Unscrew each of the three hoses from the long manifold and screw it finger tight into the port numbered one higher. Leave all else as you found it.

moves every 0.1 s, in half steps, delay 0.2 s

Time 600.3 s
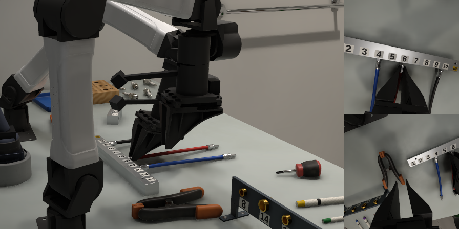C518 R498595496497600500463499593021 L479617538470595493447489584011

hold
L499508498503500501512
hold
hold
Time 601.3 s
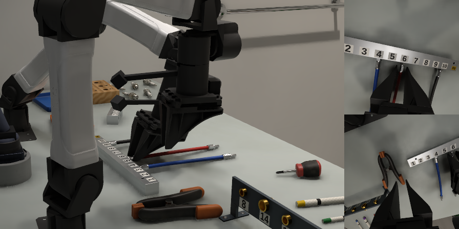C518 R498595496497600500463499593021 L479617538469595494447488584022

L506476499501502497500
L504482498
L503488503501500497500
L503488503
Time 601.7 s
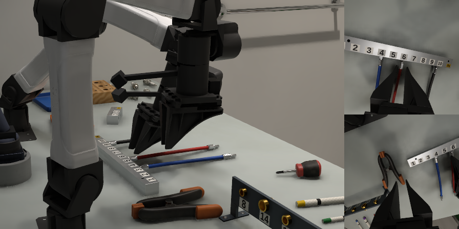C518 R498595496497600500463499593021 L480612537469595494447489584022

hold
L502490499
hold
hold
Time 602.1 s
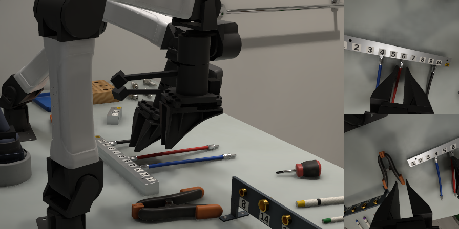C518 R498595496497600500463499593021 L480611538470595494447488584022

hold
L503500501501502497508
L503508501502502499500
L501520502503500501500
L496532500
L492542501
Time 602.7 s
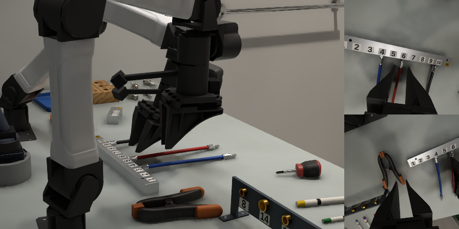C518 R498595496497600500463499593021 L480611538470595494447488584030

L489544500
L491534499
L493524499
hold
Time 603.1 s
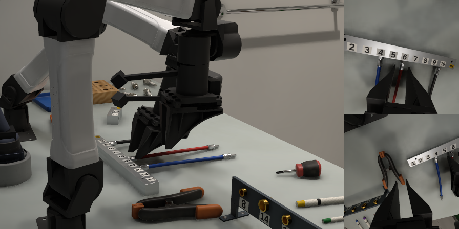C518 R498595496497600500463499593021 L479616538470595494447488584030

hold
hold
L497508497501502502489
hold
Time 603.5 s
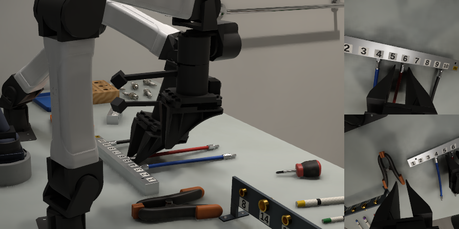C518 R498595496497600500463499593021 L479618538470595494447488584030

hold
hold
L497508497501500502487
hold
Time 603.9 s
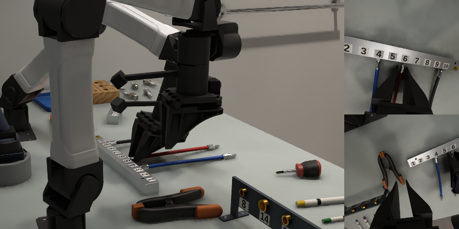C518 R498595496497600500463499593021 L479618538469595494447488584019

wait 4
L501498497496500500500
L503488497486502493500
L503486497463502479500
L503486497436502462500
L503484497418502450500
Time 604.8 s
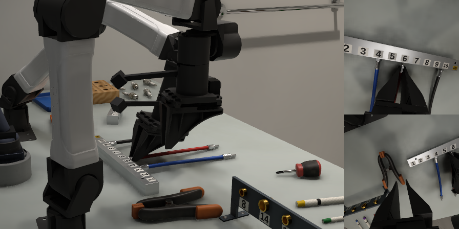C518 R498595496497600500463499593021 L479618538470595493447489584010

L502484499411502445500
L502480499409502446500
L498478501412502448500
L498478501432502458500
